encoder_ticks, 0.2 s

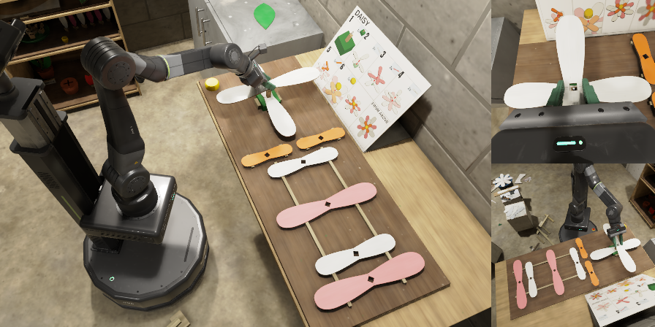R joints -51 17 92 -28 33 -140, 494 362 933, 59 34 -73, 49 -87 0, 35. Torso joints 225. Base. Camera 541 -619 1873, -7 56 -83, 99 14 1
1463,2240,3093,1734,2428,455,35,225,0,0,2048

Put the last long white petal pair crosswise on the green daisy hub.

1460,2241,3101,1721,2424,474,0,225,0,0,2048
